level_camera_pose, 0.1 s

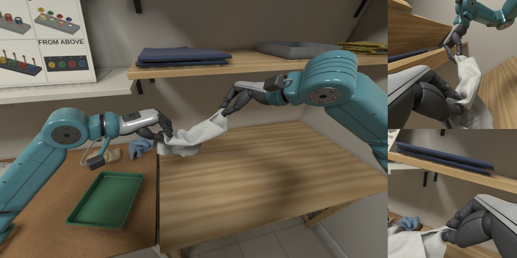R 89 202 340, -54 83 10, -17 -22 96, 0, tips 16 41 125, 22 49 125, 7 47 124. L -80 261 302, 49 82 30, -69 57 -44, 0, tips 15 -37 125, 22 -50 126, 7 -50 126. Base. Head -12 38. Camera 633, 0 62 79, 100 0 0
R522550335446583510483478596000t500500500i500500500m500500500 L480565326549582530431557456000t500500500i500500500m500500500 B500500500 E500500

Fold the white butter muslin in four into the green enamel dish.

R522550335446583510483478596001t503531485i496479489m498492495 L480565325549582530431557456028t500518499i499477501m498476500 E499500
